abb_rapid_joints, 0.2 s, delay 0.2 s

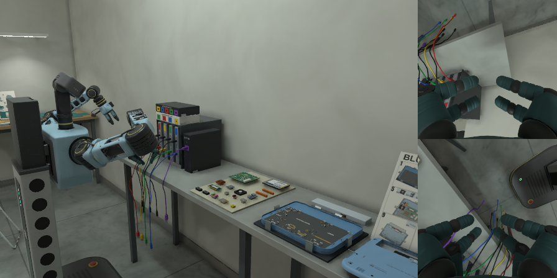R joints 132 65 -104 139 110 -92 -75, 332 -195 863, 17 -3 -99, -83 53 -15, 36, tips 19 -26 111, 19 26 111, -19 18 131, -19 -19 131. L joints 136 89 -98 121 103 -92 -75, 418 334 961, 49 -18 -85, 34 94 0, 23, tips 19 20 109, 19 -20 109, -19 -19 109, -19 20 109. Torso joints 473. Base. Camera -317 -1495 1324, 60 77 -24, 79 -62 -1
T_ROB_R: MoveAbsJ [131.6,64.6,-103.8,138.7,109.9,-91.5,-75.2], vmax, fine, tool0;
T_ROB_R: g_MoveTo 36.4;
T_ROB_R: Set_thumb [18.6,-26.2,110.6];
T_ROB_R: Set_index [18.6,26.4,110.7];
T_ROB_R: Set_middle [-18.6,18.0,130.8];
T_ROB_R: Set_ring [-18.6,-18.6,131.4];
T_ROB_L: MoveAbsJ [136.2,89.3,-97.9,121.2,103.2,-91.7,-74.5], vmax, fine, tool0;
T_ROB_L: g_MoveTo 23.3;
T_ROB_L: Set_thumb [18.6,19.7,109.2];
T_ROB_L: Set_index [18.6,-19.8,109.4];
T_ROB_L: Set_middle [-18.6,-19.4,109.0];
T_ROB_L: Set_ring [-18.6,19.6,109.4];
Set_torso [472.6];
Set_base [0.0,0.0,0.0];

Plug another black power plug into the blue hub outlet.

T_ROB_R: MoveAbsJ [117.8,41.1,-111.5,140.0,98.2,-80.9,-82.6], vmax, fine, tool0;
T_ROB_R: g_MoveTo 36.5;
T_ROB_R: Set_thumb [18.5,-26.3,110.6];
T_ROB_R: Set_index [18.6,26.6,110.8];
T_ROB_R: Set_middle [-18.6,17.9,130.9];
T_ROB_R: Set_ring [-18.6,-18.8,131.0];
T_ROB_L: MoveAbsJ [136.2,89.3,-97.8,121.2,103.3,-91.7,-74.6], vmax, fine, tool0;
T_ROB_L: Set_thumb [18.6,20.0,109.1];
T_ROB_L: Set_index [18.6,-19.8,109.6];
T_ROB_L: Set_middle [-18.6,-19.8,109.2];
T_ROB_L: Set_ring [-18.6,19.8,109.4];
Set_base [0.2,-0.1,0.0];
